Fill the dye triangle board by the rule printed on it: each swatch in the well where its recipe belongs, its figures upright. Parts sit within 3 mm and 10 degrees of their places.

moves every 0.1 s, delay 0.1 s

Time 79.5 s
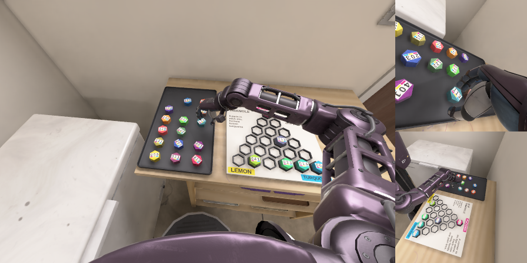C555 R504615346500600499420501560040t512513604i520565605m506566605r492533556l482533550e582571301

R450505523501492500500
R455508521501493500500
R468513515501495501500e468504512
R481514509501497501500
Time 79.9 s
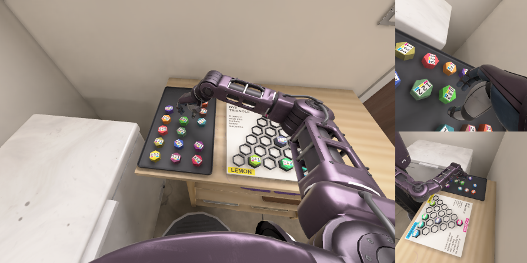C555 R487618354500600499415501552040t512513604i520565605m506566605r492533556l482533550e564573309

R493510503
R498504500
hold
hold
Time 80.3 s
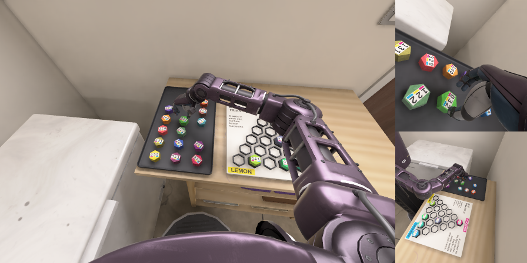C555 R485621355500600500414500551040t512513604i520565605m506566605r492533556l482533550e562574310

hold
hold
hold
R500499498
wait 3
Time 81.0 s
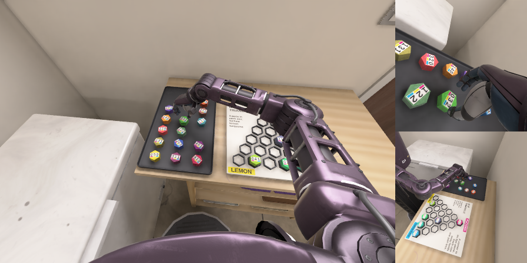C555 R485621355500600500414500551040t512513604i520565605m506566605r492533556l482533550e563574309

R498505498
R498511499
R499516499
R500516499
R500513499
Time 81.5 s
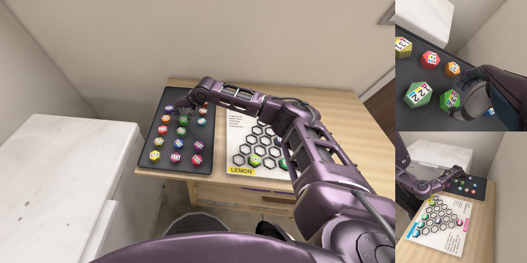C555 R485625355500600500414500551040t512513604i520565605m506566605r492533556l482533550e562577309

R499509499
hold
R499501499
hold
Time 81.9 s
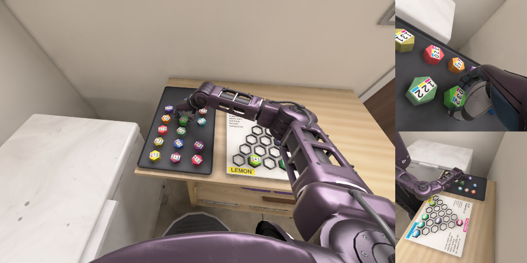C555 R485628355500600500414500551040t512513604i520565605m506566605r492533556l482533550e562578308

hold
Rt500511500i500489500m500489500
Rt501504500i500498500m500498500
Rt500503500i500496500m500497500
Rt501504499i499498499
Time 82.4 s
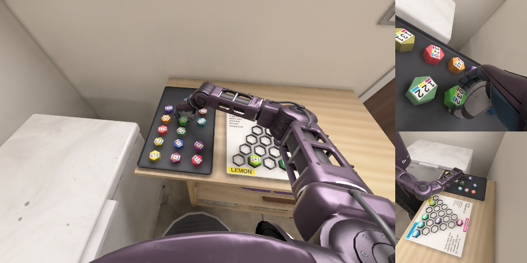C555 R485628355500600500414500551034t512516605i521562606m506562606r492533556l482533550e562578308

Rt501509498i499494499m499495498r500500498l500500498
Rt501515497i499492499m499493498
R499495499r500500497
R499486499l501500498
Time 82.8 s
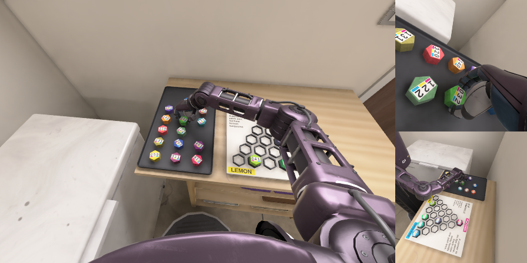C555 R485628355500600500414500551032t513517604i520561605m505561605r492533554l482533549e562578308

R504477496500499500500r500500498
R512469491500498500500r500500498l501500498
R524471483500496500500
R537479476500494500500r500500498l500500498
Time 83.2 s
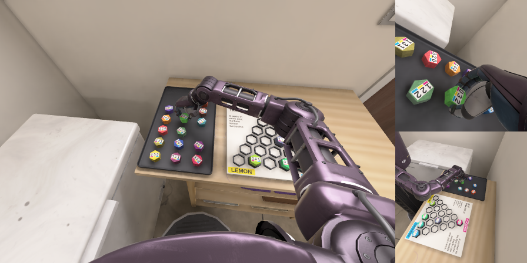C555 R488619353500600500413500550031t512517604i520561606m505561605r492533552l483533546e568573308

R545490470499493500500
R549496468499493500500r500500498l500500498e549491473
R548499468499492499500
R548500468500492499500
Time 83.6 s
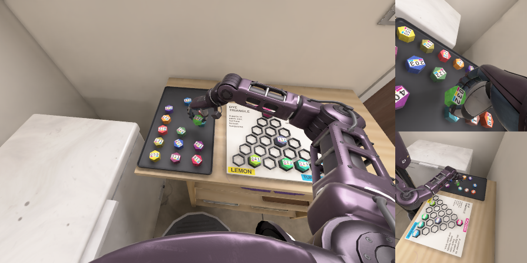C555 R503615343500600500410499543031t512517604i520561606m505561605r492533550l482533545e582571301

R548500468499492500500t500513497r500501499l500501499
R549500468499493500500
R549500468499493500500
R549500469500492500500
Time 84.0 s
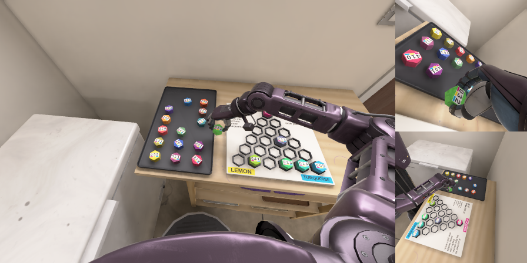C555 R525615330500600500405500533031t512518604i520561606m505561605r492534548l482534543e602567283

R549500469499492500500i499493498r500501499l500501499
R549501468499492499500
R549501468499492499500
R548501469500493500500
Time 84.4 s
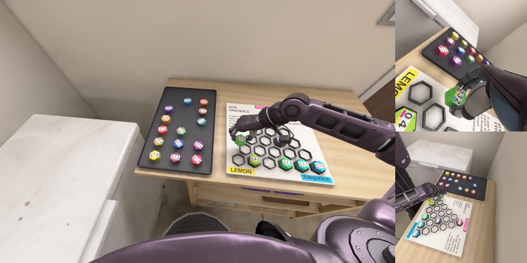C555 R544616318500600500403500523031t511518604i520561605m505561605r492535547l482535543e612560265

R547503470500493500500t502513497r499501499
R544506472499493500500
R535511478499494500500
R521515487
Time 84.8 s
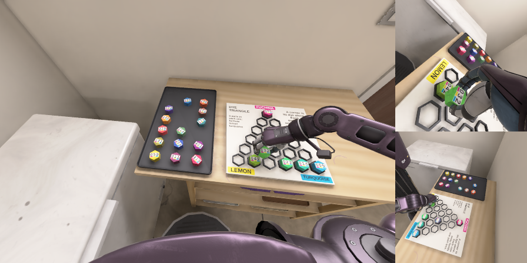C555 R562617307500600500401500513031t512518604i520561605m505561605r491536547l482535542e616553251

R510514494
R502508498
R500502499500500499500
hold
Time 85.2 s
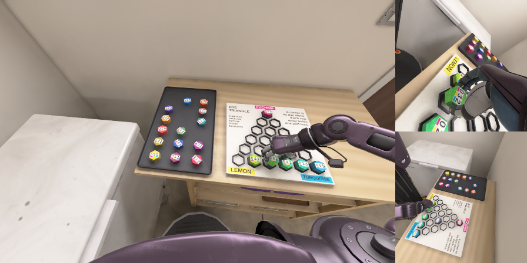C555 R566621304499600500401499512031t512518604i520561605m505561605r491536547l482535542e616553249

R499500500
hold
hold
R498500501
hold
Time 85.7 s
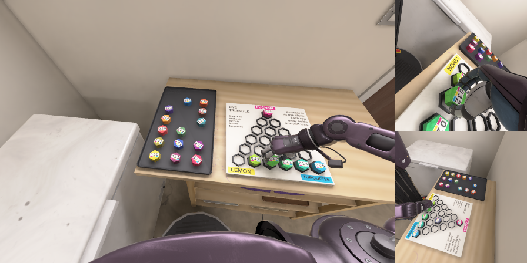C555 R566622304500600500401500511031t512518604i520561605m505561605r491536547l482535542e616553250

hold
hold
R499503500
R499506500
R499508500
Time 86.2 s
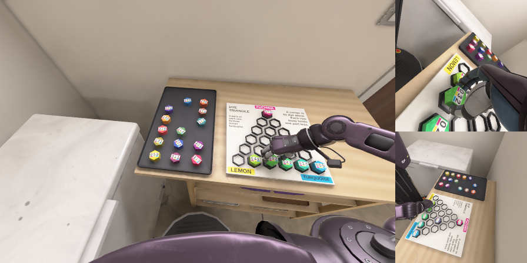C555 R566623305500600500401500511031t512518604i520561605m505561605r491536547l482535542e616553250

R499507500
R499507500
R499507500
hold
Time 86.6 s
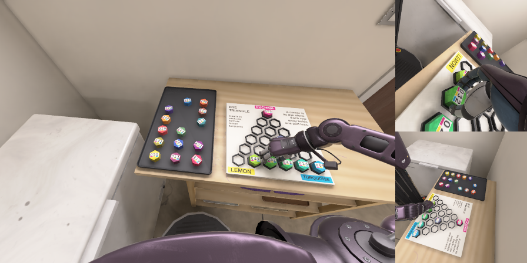C555 R566625305500600500401500511031t512518604i520561605m505561605r491536547l482535542e616554251

hold
hold
Rt500510498i500495499m500496499
Rt500504500i500498500m500499500
Rt500499500i500501500m500501500
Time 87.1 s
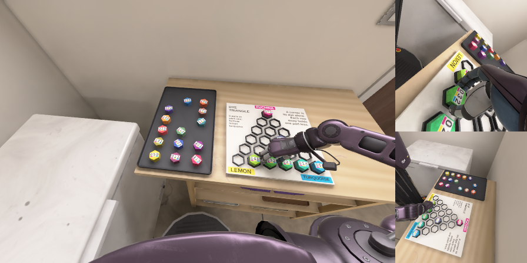C555 R566626305500600500401500511031t512517604i520561605m505561605r491536547l482535542e616554251

Rt500497500i500504500m500504500
Rt500497500i500504500m500505500
hold
hold
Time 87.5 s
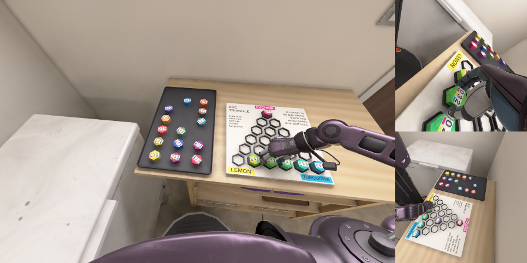C555 R566626305500600500401500512037t512513604i520565605m505562605r491536547l482535542e616554251

Rm500505501
R498499500
R498491500m500506501
R496481500m500506500
R484474501500499500500m500505500
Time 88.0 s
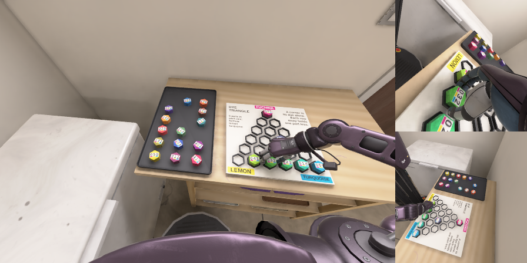C555 R566624304500600500401500511040t512513604i520565605m505566606r491536547l482535542e616553250

R469473502500498500500m500500499r500500501l500500501
R453481504t501500500i500501500m500498500r500499505l500499502
R443490505500497500500r500499504l501498505
R438497505500497500500l500499503e488520541
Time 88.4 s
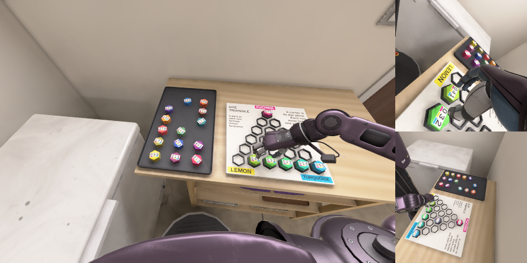C555 R553615306500600500400500510041t512513604i520565605m505567605r491535549l482534544e615557257

R437499504500497500500r500498503
R438499504500497500500l500500501
R437500504r500499503
R437500504500497501500l500500501
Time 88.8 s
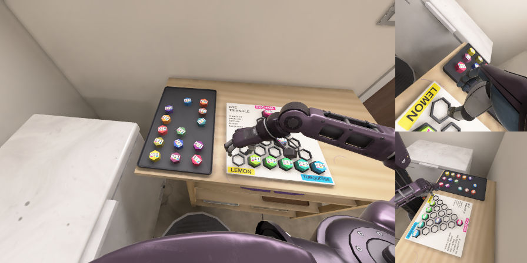C555 R529615307501600500400501505040t513513604i520566605m505566605r491533553l482533547e606566277

R438500503500497501500l500500501
R437500503500497500500r500501501l500500501
R438500504500498500500l501500501
R437499504501497500500r500501501l501500501
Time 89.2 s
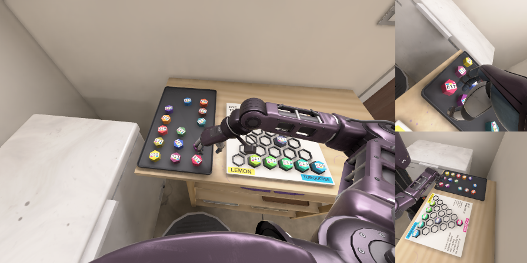C555 R505615309501600499400501501040t513513604i520566605m505566605r491533555l481533548e588573295

R437499504501497501500r500500501l500500501e444507535
R438500503501497501500l500500501
R438501503500497501500
R441504503500498500500
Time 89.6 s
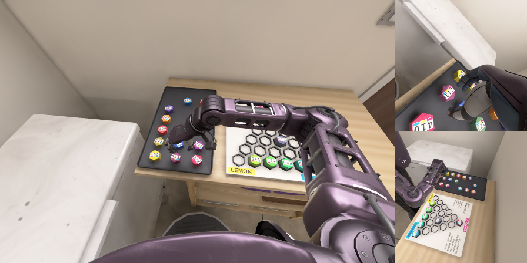C555 R480615310500600500400500497040t513513604i520566605m505566605r491534556l482533549e566576307

R446508503501498500500
R460514502501498500500
R476516501
R489512501
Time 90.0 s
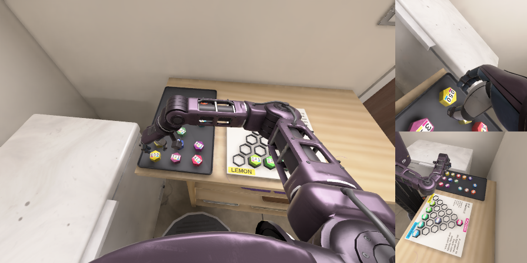C555 R462619312501600500400501494040t513513604i520566605m505566605r491534556l482533549e550579310

hold
hold
hold
R500500499
